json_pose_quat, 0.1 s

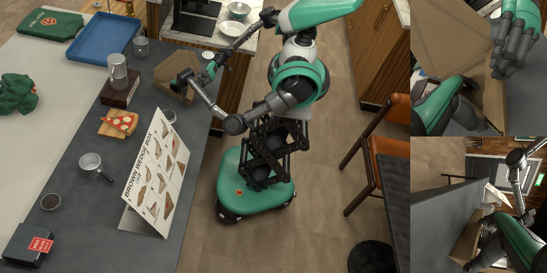R 454 -81 923, 80 26 -54, -25 96 9, 96, tips 15 -12 122, 21 101 126, 4 106 126, -13 107 122, -28 104 102. L 513 26 903, -7 11 -99, -49 86 13, 80, tips 11 -3 124, 21 -91 126, 3 -105 123, -12 -92 122, -28 -104 102. Base. Camera 299 1255 2096, 3 -64 -77, -98 -17 10
{"right": {"position": [0.454, -0.081, 0.923], "rotation": [0.467, -0.092, 0.874, 0.099], "gripper": 0.096, "thumb": [0.015, -0.012, 0.122], "index": [0.021, 0.101, 0.126], "middle": [0.004, 0.106, 0.126], "ring": [-0.013, 0.107, 0.122], "little": [-0.028, 0.104, 0.102]}, "left": {"position": [0.513, 0.026, 0.903], "rotation": [0.019, 0.253, -0.965, -0.064], "gripper": 0.080, "thumb": [0.011, -0.003, 0.124], "index": [0.021, -0.091, 0.126], "middle": [0.003, -0.105, 0.123], "ring": [-0.012, -0.092, 0.122], "little": [-0.028, -0.104, 0.102]}, "base": [0.000, 0.000, 0.000]}

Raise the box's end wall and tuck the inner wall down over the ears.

{"right": {"position": [0.459, -0.082, 0.922], "rotation": [0.468, -0.090, 0.874, 0.097], "gripper": 0.086, "thumb": [0.013, -0.007, 0.123], "index": [0.020, 0.102, 0.126], "ring": [-0.012, 0.108, 0.122], "little": [-0.028, 0.104, 0.103]}, "left": {"position": [0.510, 0.026, 0.894], "rotation": [0.029, 0.252, -0.964, -0.079], "gripper": 0.077, "thumb": [0.015, -0.005, 0.125], "index": [0.021, -0.092, 0.125], "middle": [0.004, -0.100, 0.125], "little": [-0.028, -0.104, 0.103]}}
